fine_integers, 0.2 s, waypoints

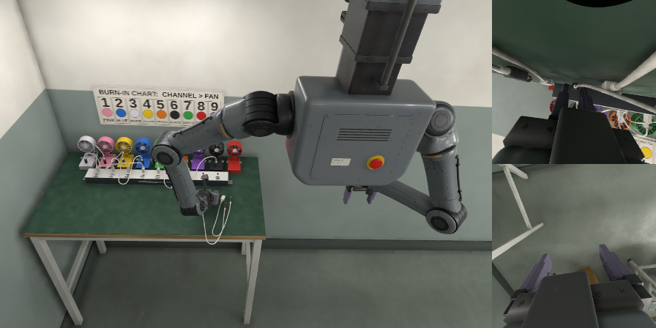R 219 -235 126, 0 0 -100, 0 -100 0, 94. L 368 375 21, 81 -22 -54, 27 96 0, 22. Base. Camera -776 371 1133, 77 -9 -63, -6 -100 7
21907,-23460,12636,-31411,1,-20,9400,36773,37495,2116,2899,21311,-1546,2179,0,0,0

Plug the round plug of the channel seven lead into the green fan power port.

21885,-23460,12644,-31410,4,-17,9400,36777,37509,2142,2909,21317,-1548,0,-2,-8,0
